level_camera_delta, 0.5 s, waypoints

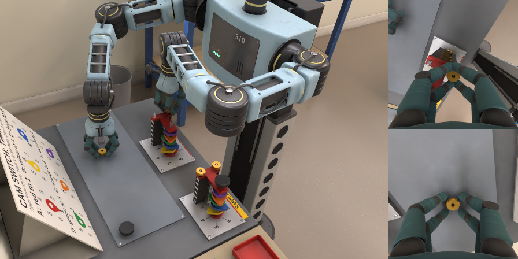R -210 864 869, 0 100 0, -97 0 -23, 18, tips 19 -17 131, 19 17 131, -19 17 131, -19 -17 131. L -11 745 950, 0 100 0, 54 0 84, 0, tips 19 3 130, 19 -7 131, -19 -4 131, -19 7 130. Camera 887, 6 65 75, 100 -9 0

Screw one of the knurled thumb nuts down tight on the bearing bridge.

R500500500500500500499t500500500i500500500m500500500r500500500 L499500499500650500500t500486493i500523487m500522487r500479488
